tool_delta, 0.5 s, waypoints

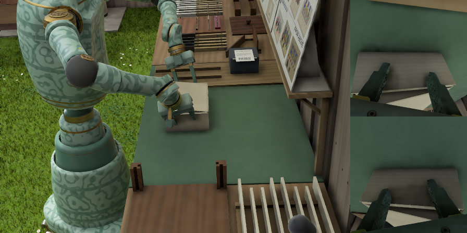R -29 897 1485, 25 84 48, -96 27 4, 57. L -15 897 1752, 22 84 -49, 96 -28 -4, 58. Base. Camera 1759, -3 51 86, 100 7 0

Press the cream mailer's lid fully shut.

R480497486461499522500 L490503479539498479500 B500500500
